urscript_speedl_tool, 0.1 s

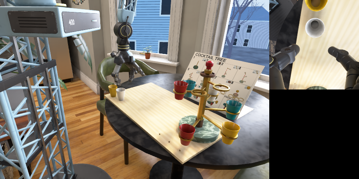R -59 362 934, 0 100 -1, 69 0 72, 67, tips 0 -46 176, 30 125 157, 0 44 178, -30 125 157. Base. Camera 513, 0 41 91, 100 1 0

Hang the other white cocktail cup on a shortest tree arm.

speedl(in_tool([0.091, 0.002, 0.033, 0.00, 0.00, 0.00]), a=5)
rq_move(141)
set_thumb([0.000, 0.000, 0.000])
set_index([0.000, 0.000, 0.000])
set_middle([0.000, 0.000, 0.000])
set_ring([0.000, 0.000, 0.000])
set_base([0.000, 0.000, 0.00])
